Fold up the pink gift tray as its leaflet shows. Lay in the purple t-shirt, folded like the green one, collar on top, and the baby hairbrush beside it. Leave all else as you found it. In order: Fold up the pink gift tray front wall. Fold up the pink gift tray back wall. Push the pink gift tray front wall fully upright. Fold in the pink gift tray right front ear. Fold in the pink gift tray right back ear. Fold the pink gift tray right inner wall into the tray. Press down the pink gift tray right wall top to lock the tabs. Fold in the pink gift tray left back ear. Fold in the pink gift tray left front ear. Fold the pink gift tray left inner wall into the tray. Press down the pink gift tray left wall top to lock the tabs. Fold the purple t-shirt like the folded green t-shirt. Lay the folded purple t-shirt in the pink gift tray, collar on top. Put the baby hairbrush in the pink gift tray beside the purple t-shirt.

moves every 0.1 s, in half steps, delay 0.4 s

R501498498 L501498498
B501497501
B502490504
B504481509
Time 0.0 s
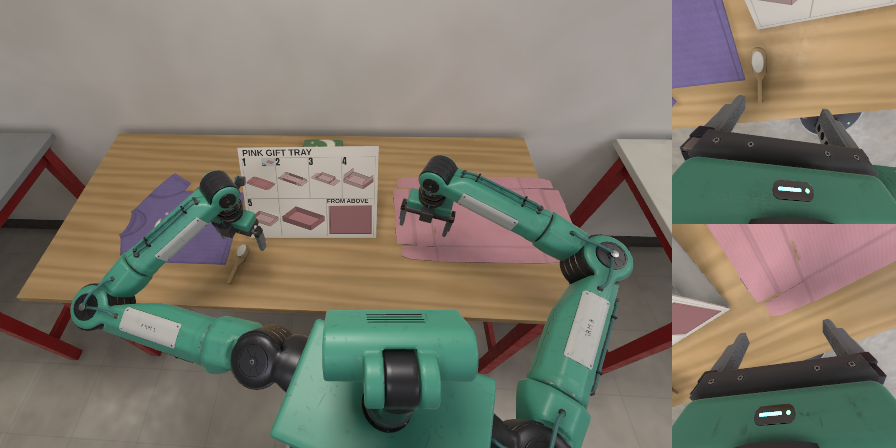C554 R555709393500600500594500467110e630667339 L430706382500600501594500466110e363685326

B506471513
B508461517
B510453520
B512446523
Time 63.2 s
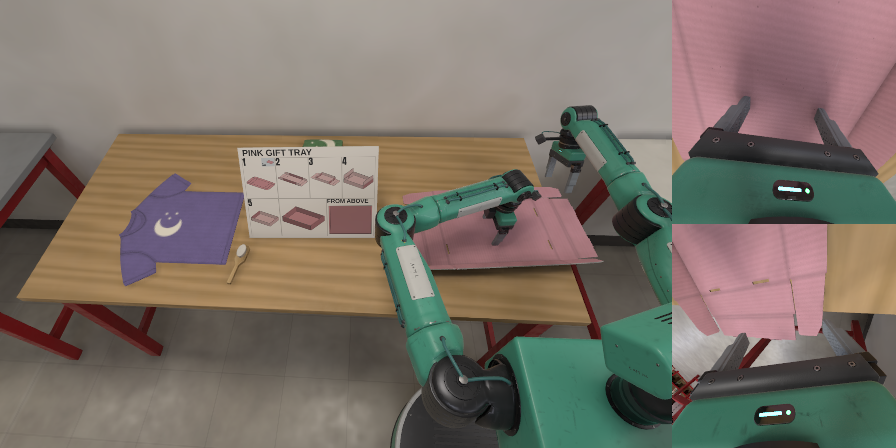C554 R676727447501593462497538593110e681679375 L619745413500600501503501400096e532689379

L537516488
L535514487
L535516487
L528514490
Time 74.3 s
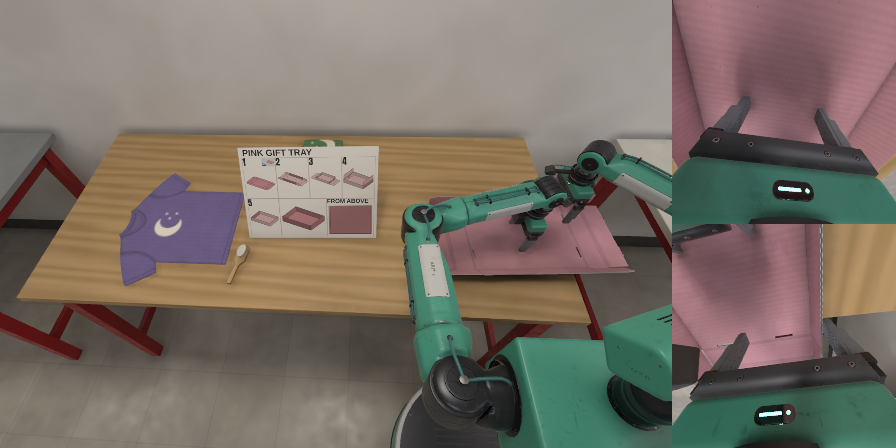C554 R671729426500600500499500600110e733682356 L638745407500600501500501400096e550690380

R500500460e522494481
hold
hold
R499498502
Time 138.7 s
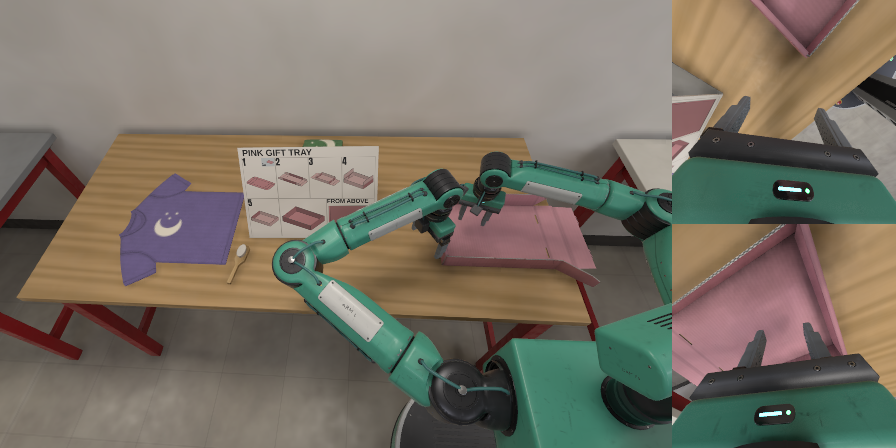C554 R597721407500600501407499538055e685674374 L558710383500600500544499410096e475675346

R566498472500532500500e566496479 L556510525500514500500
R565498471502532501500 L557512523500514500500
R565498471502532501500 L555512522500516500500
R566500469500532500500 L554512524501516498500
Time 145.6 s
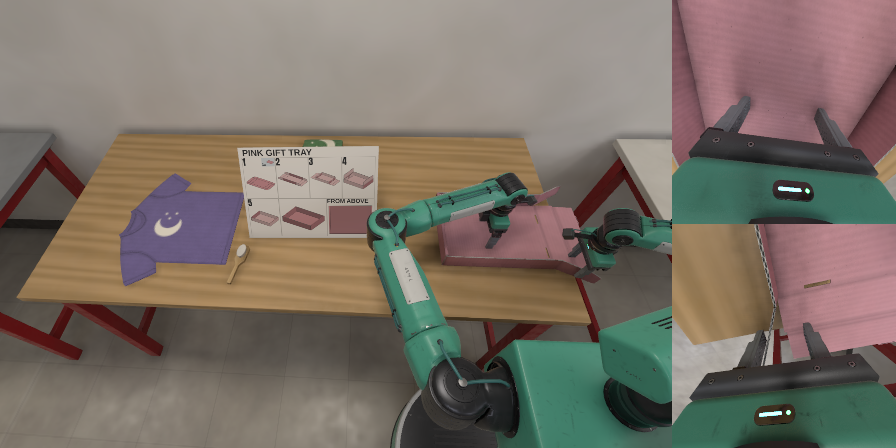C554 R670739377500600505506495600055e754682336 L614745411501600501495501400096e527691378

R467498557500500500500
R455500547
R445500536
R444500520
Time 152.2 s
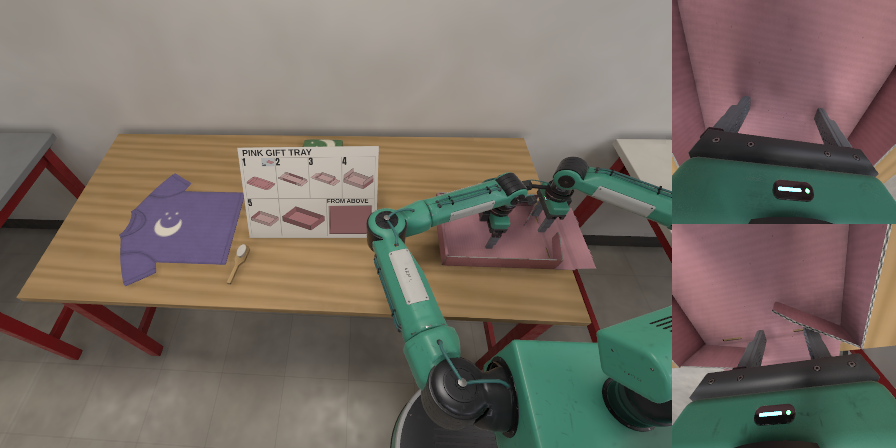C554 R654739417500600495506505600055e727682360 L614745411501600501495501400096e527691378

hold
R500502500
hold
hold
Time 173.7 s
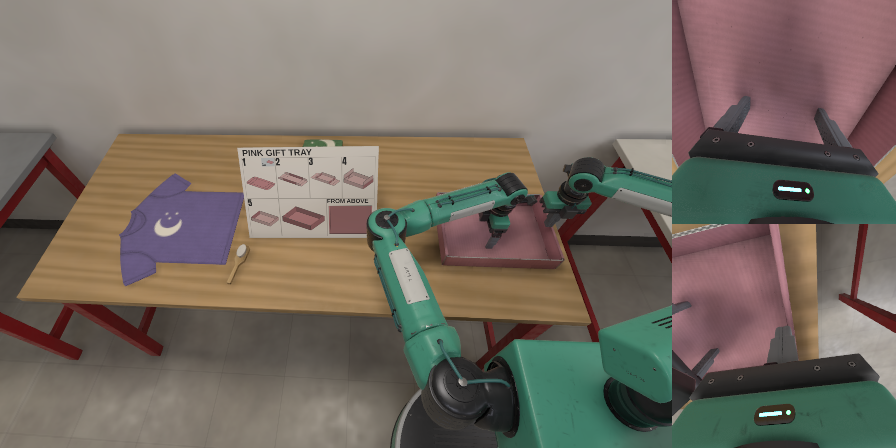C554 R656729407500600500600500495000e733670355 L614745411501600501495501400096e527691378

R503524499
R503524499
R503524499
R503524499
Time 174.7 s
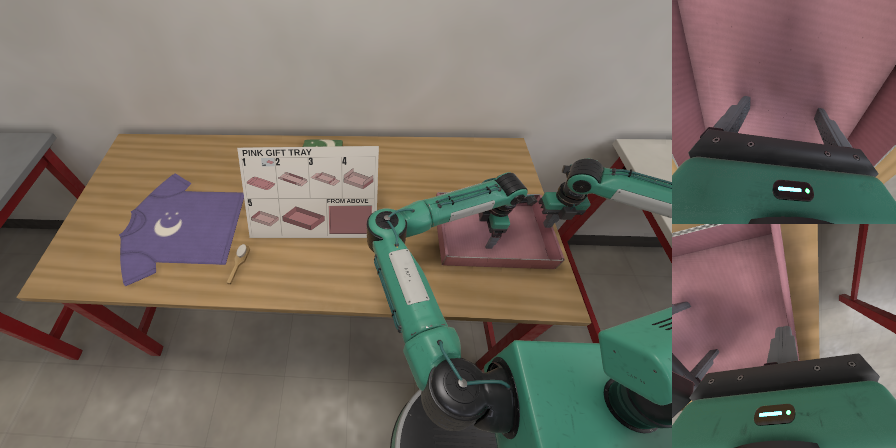C554 R656730408500600500600500495000e733671355 L614745411501600501495501400096e527691378

R507510500
R510514499
R513518499
R513520499
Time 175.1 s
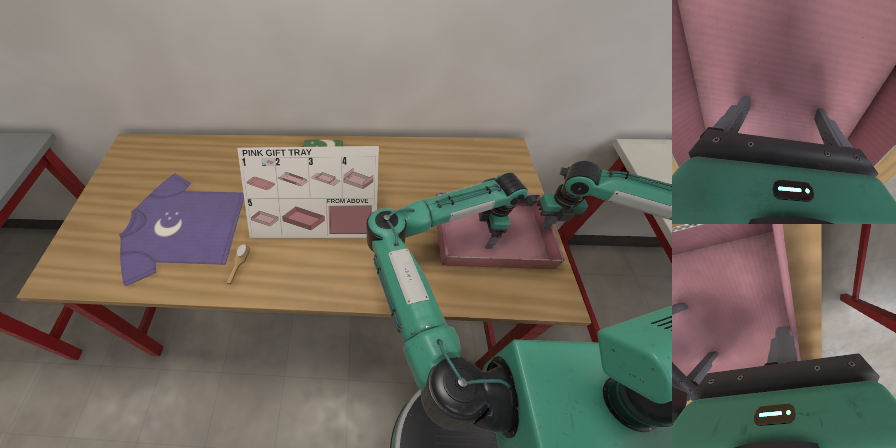C554 R655732408499600500600501495000e733672356 L614745411501600501495501400096e527691378

R513522499
R514522500
R514522500
hold
R513522499
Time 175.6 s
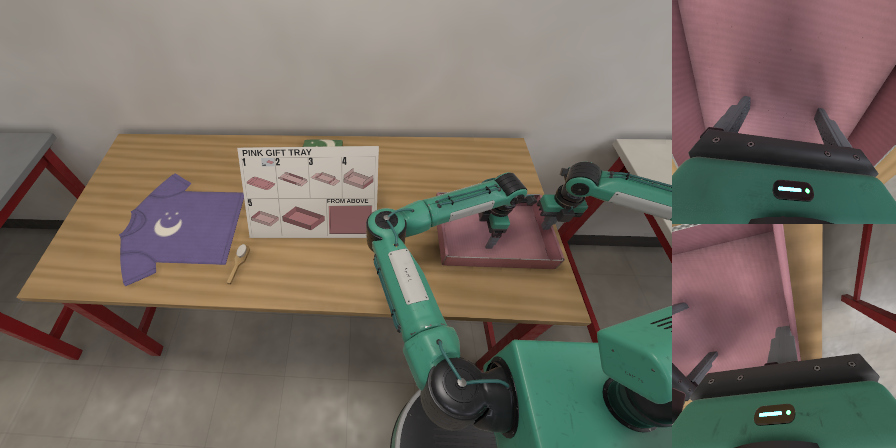C554 R655733408499600500600501495000e733673355 L614745411501600501495501400096e527691378

R513522499
R514522500
R514522500
R514522500
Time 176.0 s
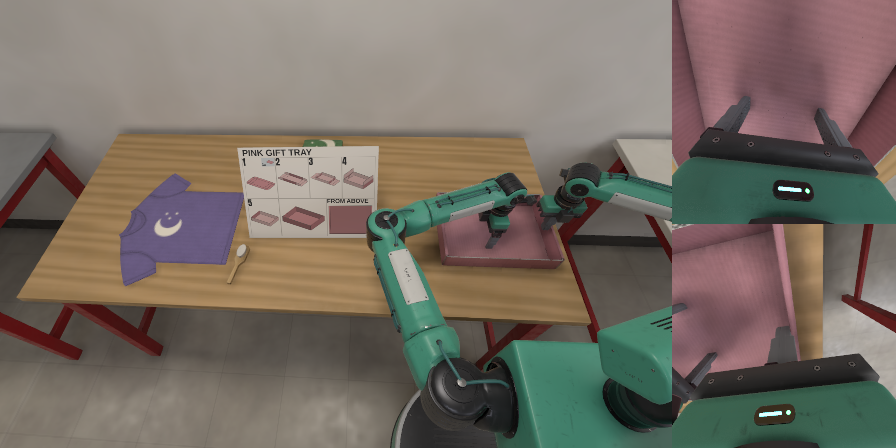C554 R655733408499600500600501495000e733673355 L614745411502600501495501400096e527691378

R514522500
R514522500
hold
hold
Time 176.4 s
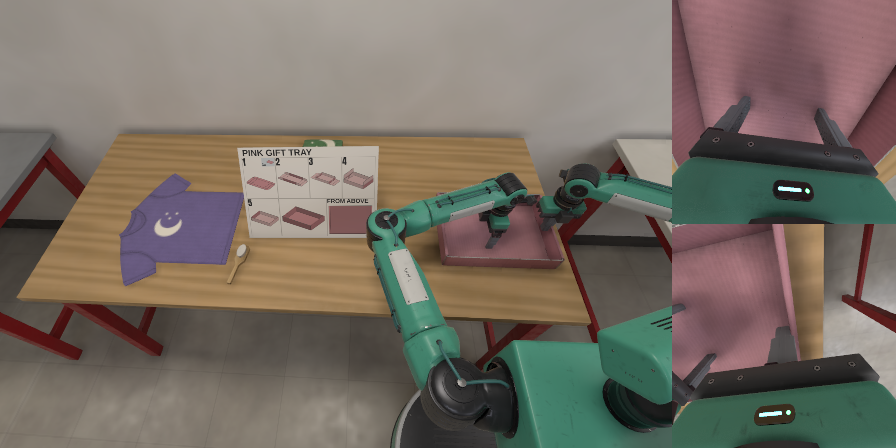C554 R655734408499600500600501495000e733674355 L614745411501600501495501400096e527691378

hold
R506508499499502494500
R499498497
R497484498498500496500
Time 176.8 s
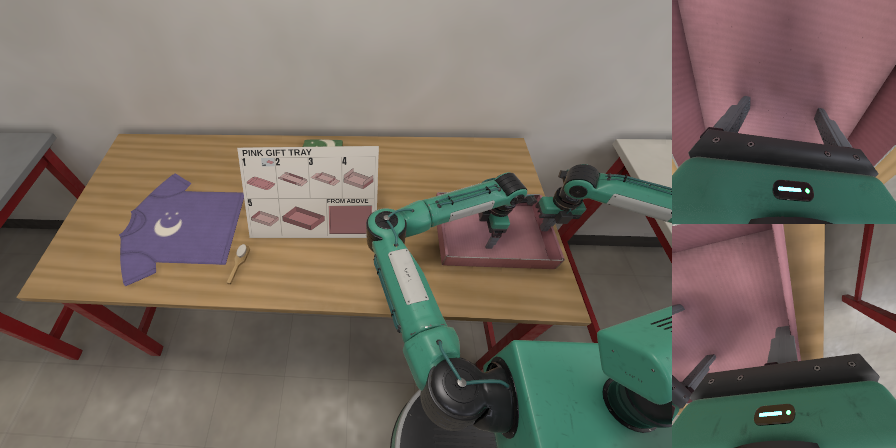C554 R655735408499600500600501495000e733674355 L614745411501600501495501400096e527691378

R497470498
R501462498 L499526497
R506466499
R504478501
L499528497
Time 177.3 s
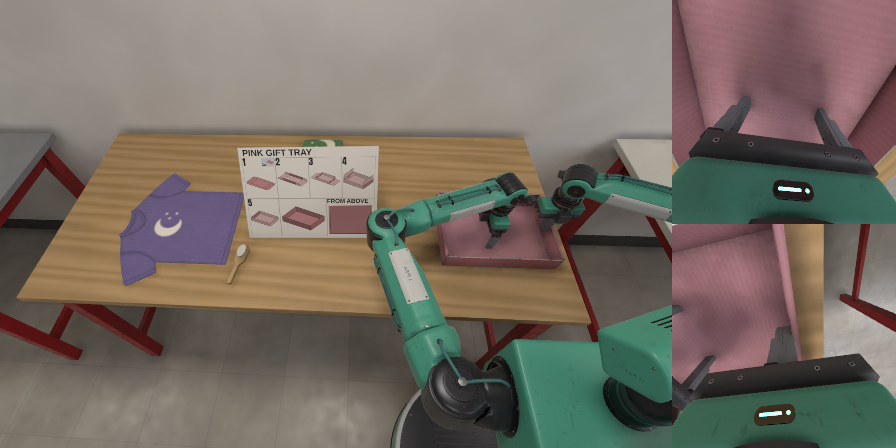C554 R655734407501600500600499495000e732673356 L614745411501600501495501400096e527691378

hold
hold
hold
R519500500502500501536
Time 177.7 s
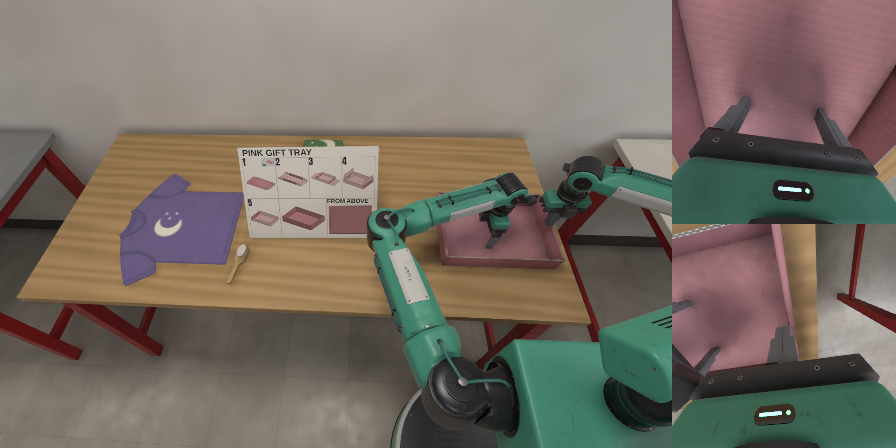C554 R656727407501600500600499495000e732670356 L614745411501600501495501400096e527691378

R534502499
R527512499
R508524498
R500538500e498512503
R499546502
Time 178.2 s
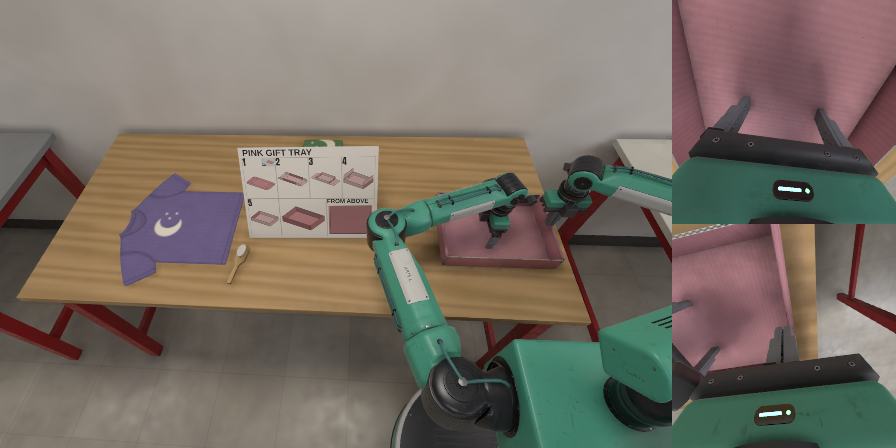C554 R657727407501600500600499495012e733670355 L614745411501600501495501400096e527691378

R499548502
R500544500
R501526498
R500508500
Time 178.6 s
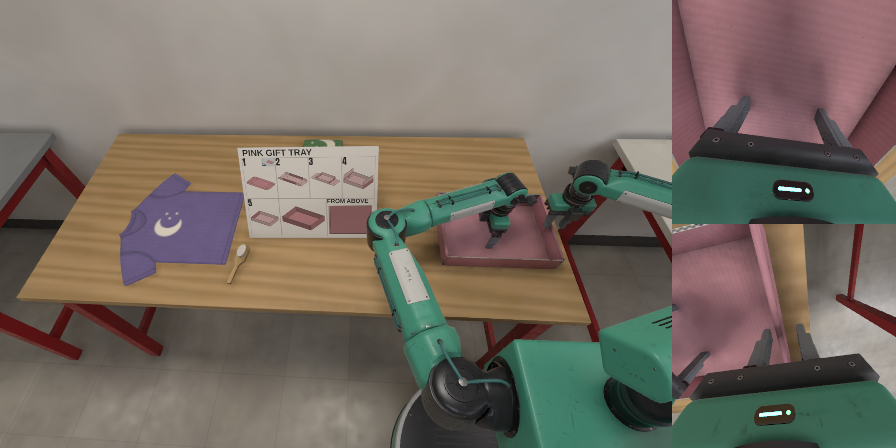C554 R660732407501600500600499495036e736673353 L614745411501600501495501400096e527691378

hold
hold
R506502499
R513502499
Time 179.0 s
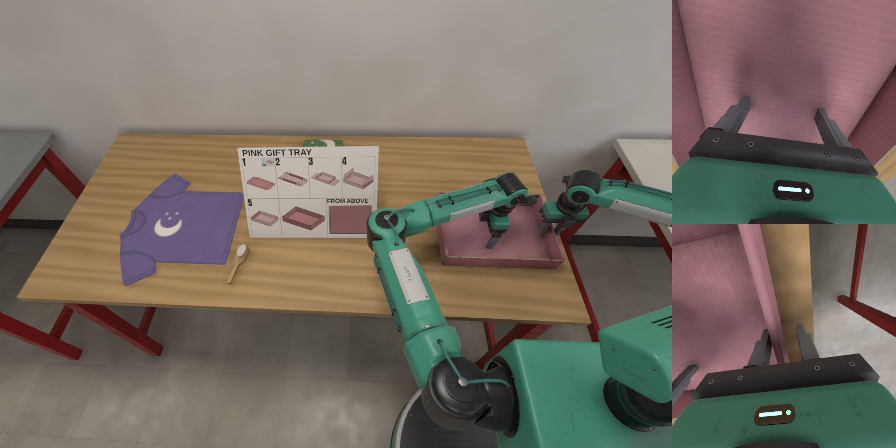C554 R661740407501600500600499495036e736676354 L614745411501600501495501400096e527691378

R517502499
R517502499
R516506498500502500500
R514512500
R513518499
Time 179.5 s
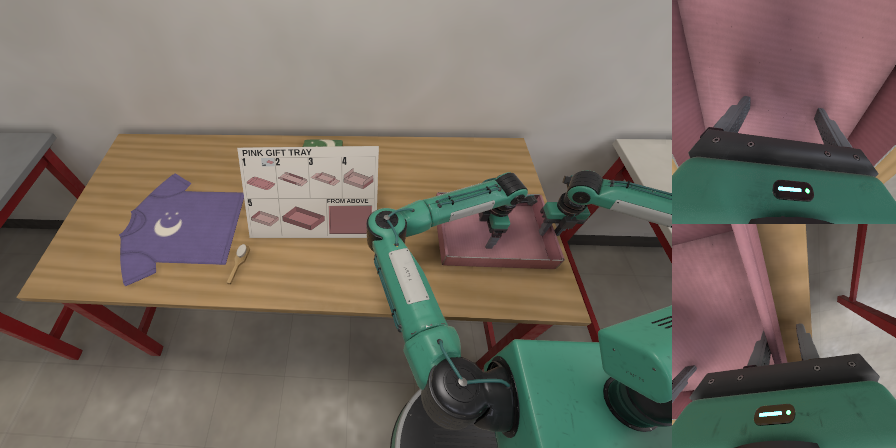C554 R662741407501600500600499495037e737677353 L614745411501600501495501400096e527691378

R513522499
R514526500
R514524500
R514520500
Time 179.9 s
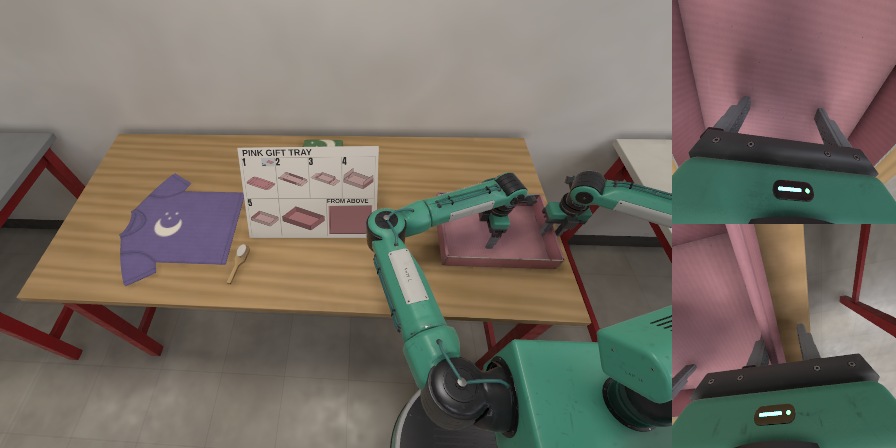C554 R662741407498600501600502495038e738677352 L614745411502600501495501400096e527691378

hold
hold
hold
R503506499
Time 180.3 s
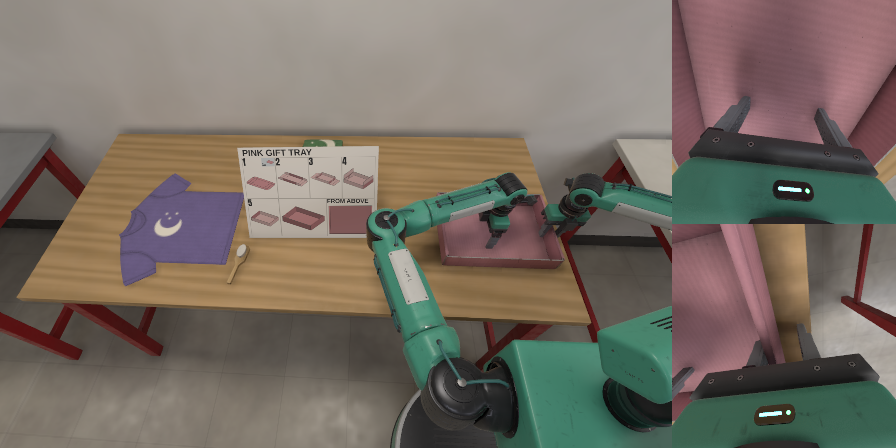C554 R662743407498600501600502495038e738679352 L614745411502600501495501400096e527691378

R493502500e490496508
R487498501e486492510
R482492502
R487494501
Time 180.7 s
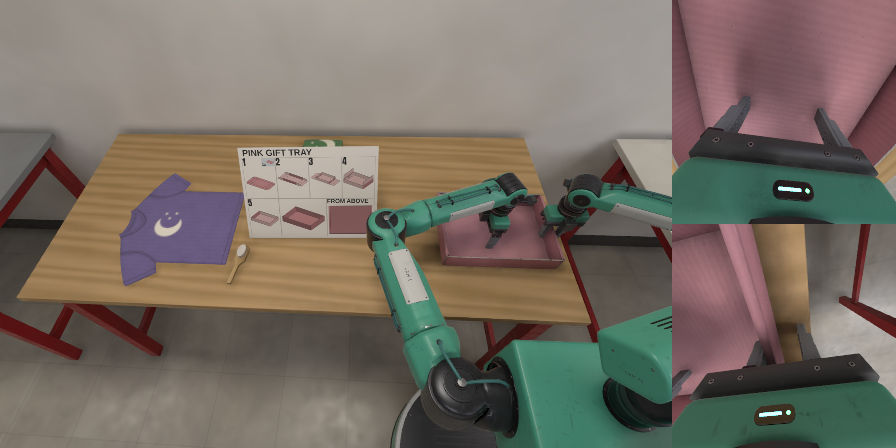C554 R662744407499600501600501495038e738679352 L614745411502600501495501400096e527691378

hold
hold
R500488500 L498510496500500500460
R500474500 L498490496499500502460
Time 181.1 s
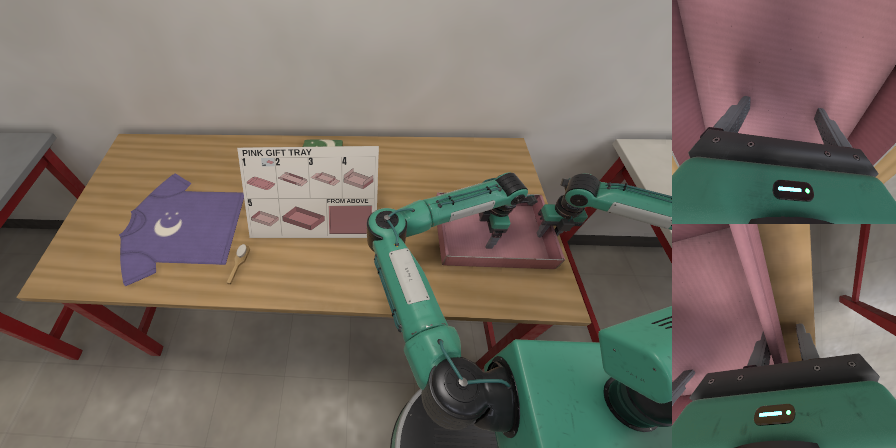C554 R660743407500600500600500494036e736678354 L614745411501600501495501400096e527691378

R498458499 L499456494499500502460
R498446496500498500500 L498422492500500500480
R498440496 L498408489500500500500e502454504
R498442496e497486501 L495410489e502452501
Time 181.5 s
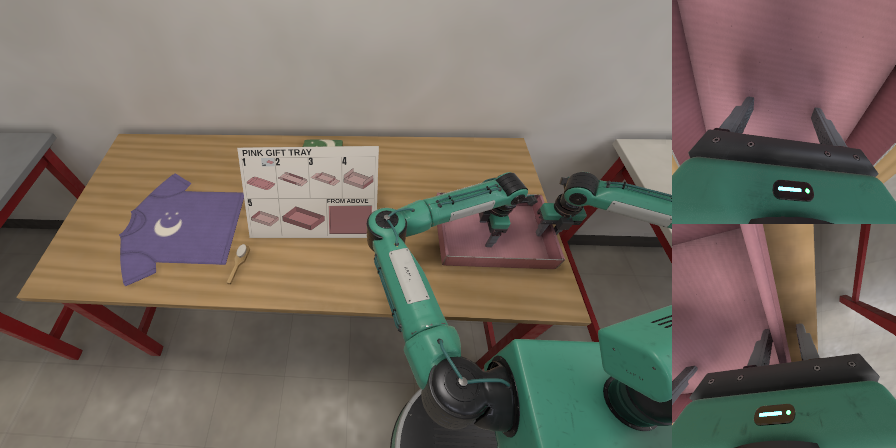C554 R660741408500600500600500494036e736677354 L614745411501600501495501400075e527691378

R498444499e496474499 L489416491e497456498
R499446502e494470498 L481418490e491460496
R497442508503500499500e493472500 L470418487
R497444512e492478502 L462420485
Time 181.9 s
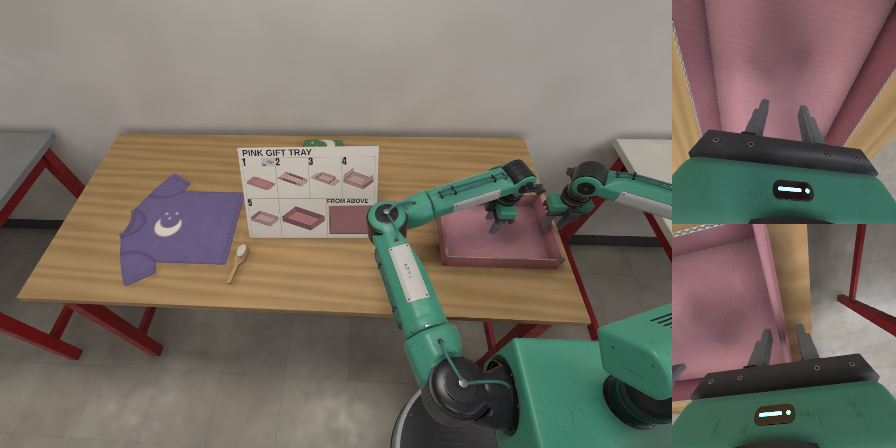C554 R660730407500600500600500495036e736673353 L614729409500600500495500400044e527684378

R496446517503500499500 L455424485e468444484
R497448519503500499500 L449430486e464438479
R497448522 L445432485e457434471
R498450525503500499500 L442438486e457448471
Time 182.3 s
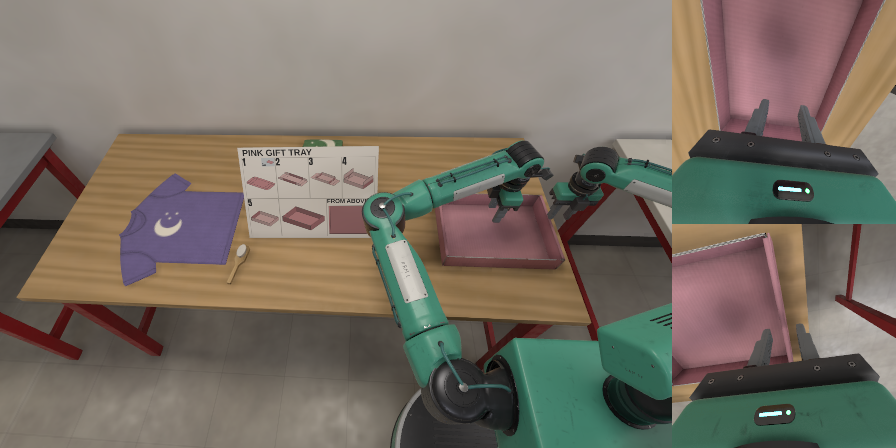C554 R659719409500600501600500495036e735667353 L609712407500600500495500400044e524675377

R497450527504500501500 L438440485e456452469
R495450526 L432446486e452454464
R496450524503500499500 L429448487e450464463
R496448524504500498500 L427452488e451478465
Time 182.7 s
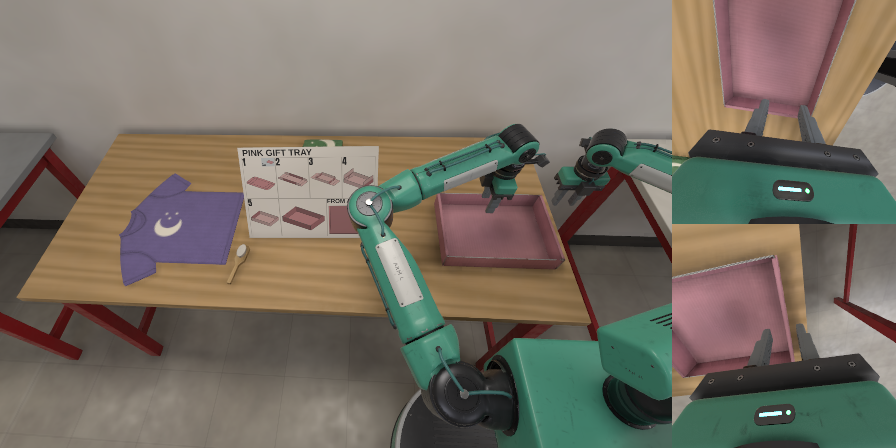C554 R659709413500600502600500495036e732662354 L600699405500600500495500400044e515662372

R493450524 L424458488e450474460
R491450525504500501500 L423462490e452474456
R488450526 L422464492e452480456
R488452526504500501500 L420468490e454480453
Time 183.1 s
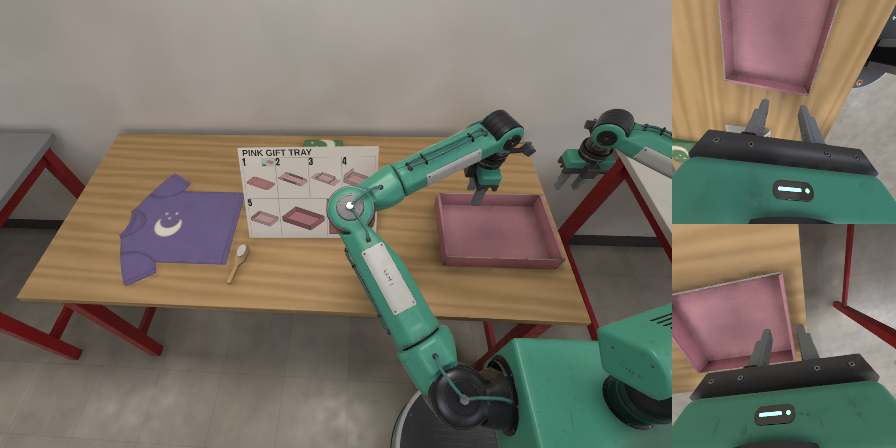C554 R658697419500600505600500495036e728657355 L584686402500600500496500400044e504652364

R484454528 L419472492e457488457
R482454527503500499500 L416476493e455500459
R481454528503500499500 L416480493e458494455
R482458527 L419486492e462494456
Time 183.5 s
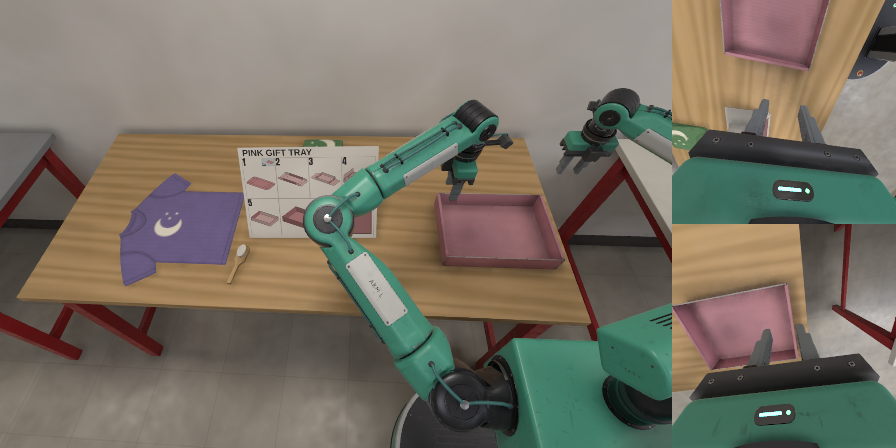C554 R656686425500600507600500495036e722652357 L568678400500600500496500400044e493648354

R486464522503500499500 L435488493e470502469
R490476515 L453494495e480508482
R497488508503500499500 L477496499
L494498498
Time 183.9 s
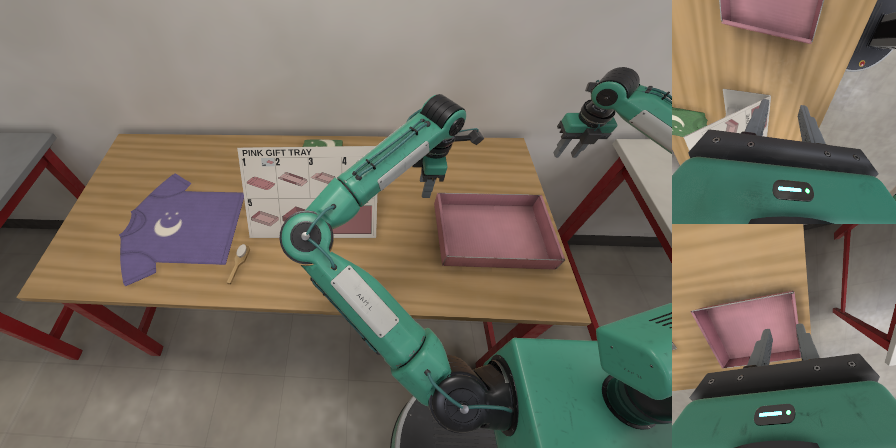C554 R652677432500600509600500495036e714648359 L549673399500600500496500400044e482645343

hold
hold
hold
hold
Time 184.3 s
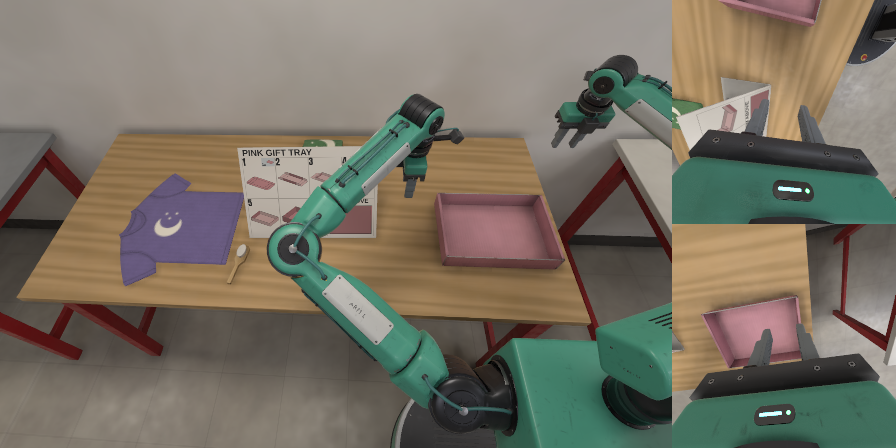C554 R650673435501599510600500495036e708645361 L540672399500600500496500400044e477646338

L504498498
R502498497 L507498497
hold
hold
hold
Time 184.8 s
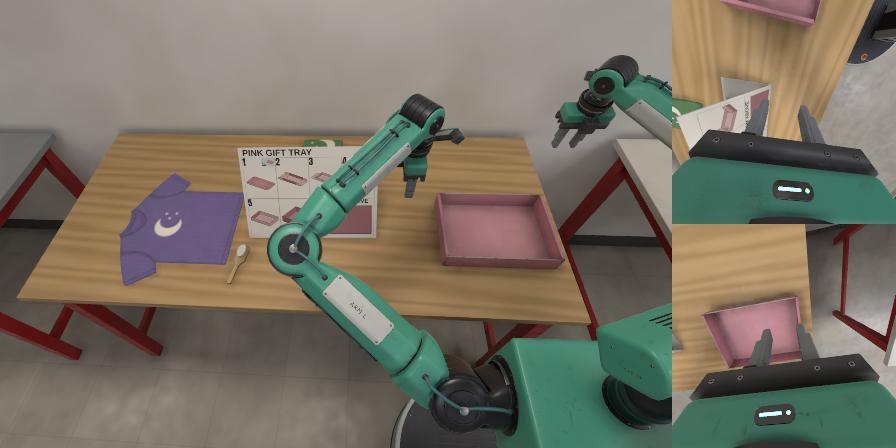C554 R650673435501599510600500496036e708645361 L540672399500600500496500400044e477646337

R502496497 L501496498
R502488497e496494502 L501488498e504490505
R502472497e496478502 L502472497e504474505
R502456497e496462502 L502456497e504460505
R502446497e493454503 L502446497e504454505
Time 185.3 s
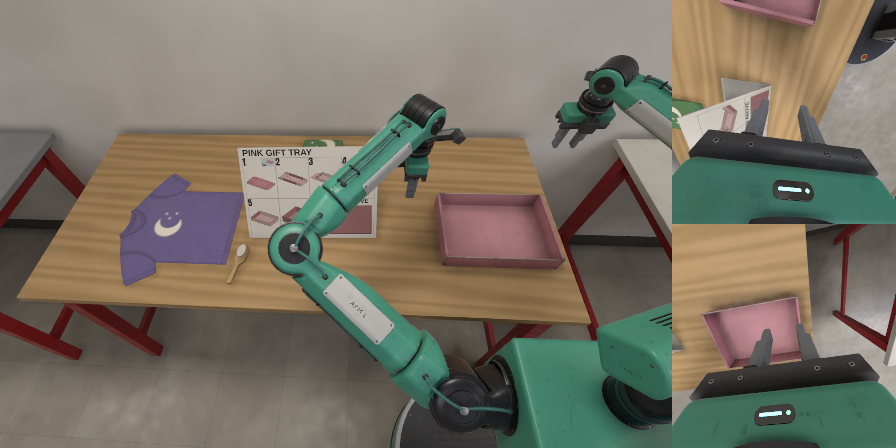C554 R650673434501599510600500496036e708645361 L541672399500600500496500400044e477646338

R501444498e492454502 L502444497e506452506
R501450498e493458503 L501448498e505454503
R501458498e496460502 L501456498e502458504
R502470497e501466503 L502470497e501462503
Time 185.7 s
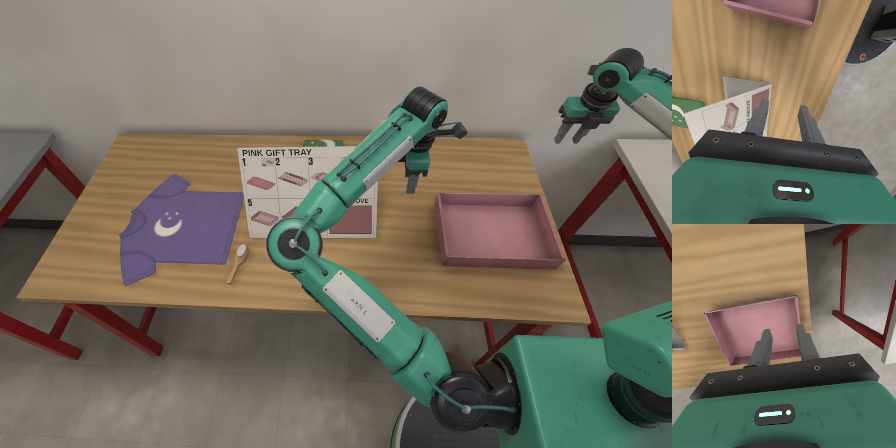C554 R650667434501599510600500495036e708640361 L541667399500600500496500400044e477641338

R502486497e501482503 L502486497
hold
hold
hold
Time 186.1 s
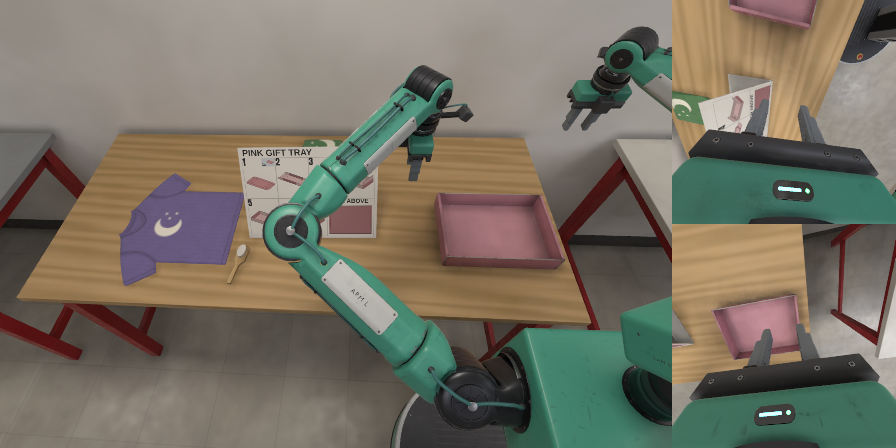C554 R650657435501599510600500496036e708630361 L541656399500600500496500400044e478631338

hold
hold
B500503500
B500508500
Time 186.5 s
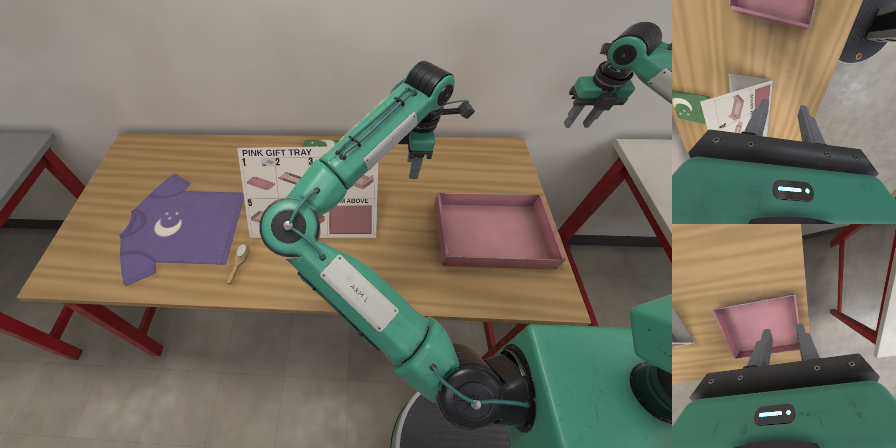C554 R650655435501599510600500496036e708628361 L541655399500600500496500400044e477629338

B500514500
B500519500
B500524500
B500529500
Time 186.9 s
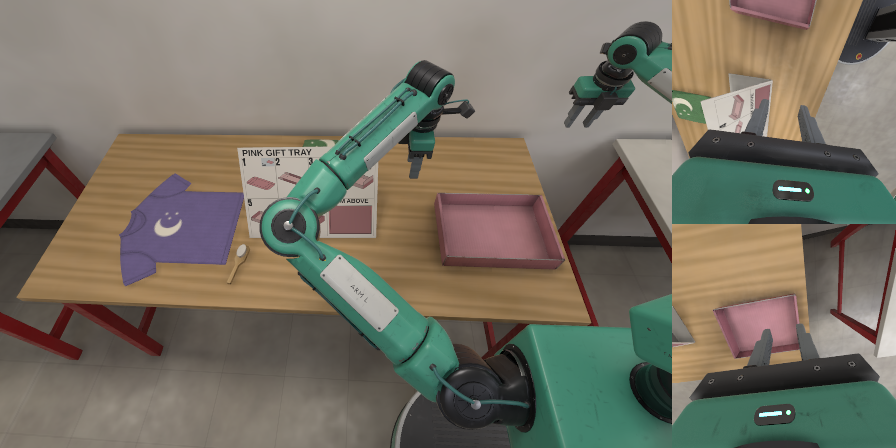C554 R650655434501599510600500496036e708628361 L541655399500600500496500400044e477629338

B500534500
B500538500
B500543500
B500548500
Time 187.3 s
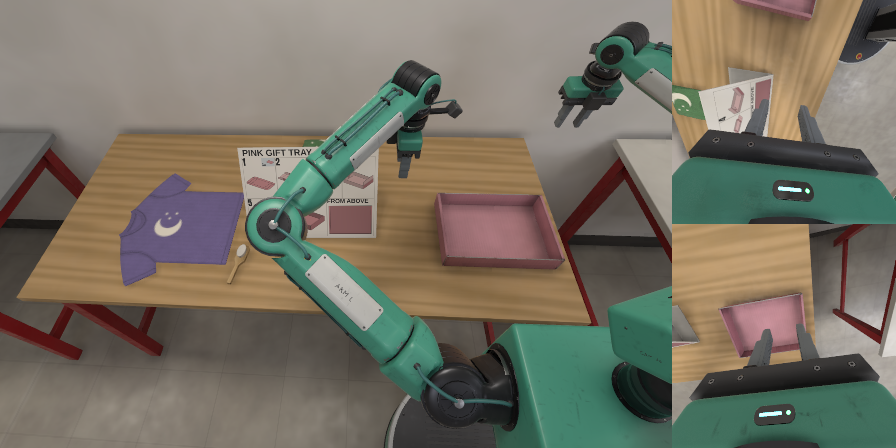C554 R643655435501599510600500496036e701628361 L533655399500600500496500400044e469628338

B500552500
B499555500
B499559501
B500563501
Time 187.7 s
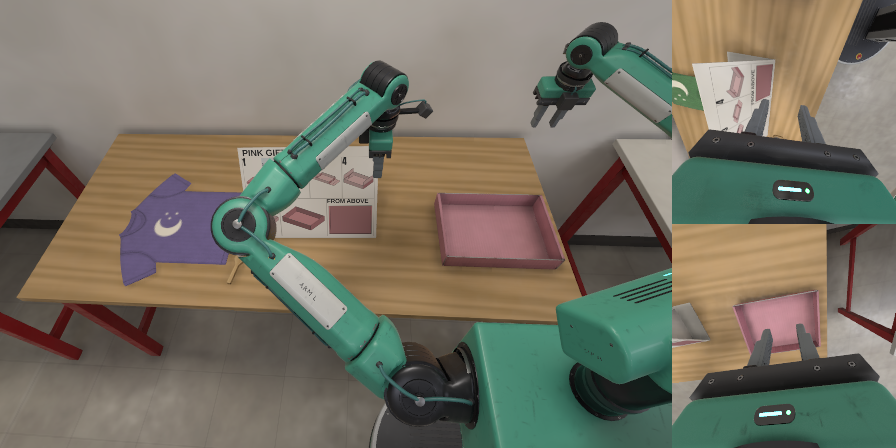C554 R627655436501599510600500496036e685628362 L518655400500600500496500400044e453628339

B500566500
B500568500
B500570500
B500572500
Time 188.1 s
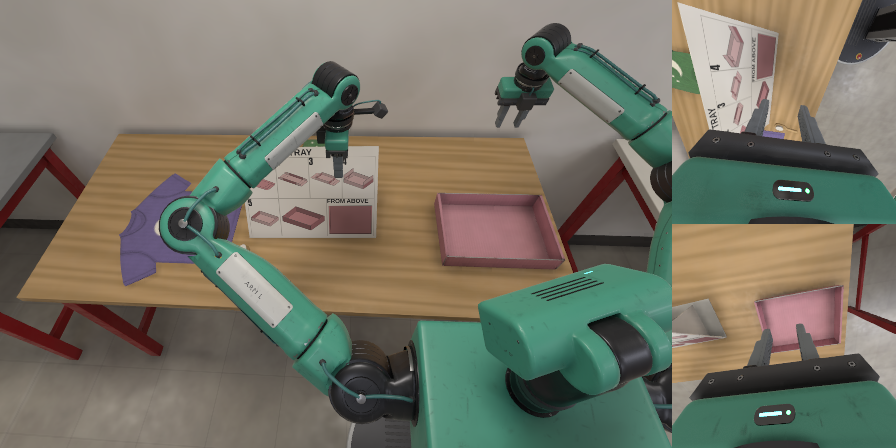C554 R603655437501599510600500496036e661628363 L494655401500600500496500400044e430628339

B500573500
B500575500
B500576500
B499576500
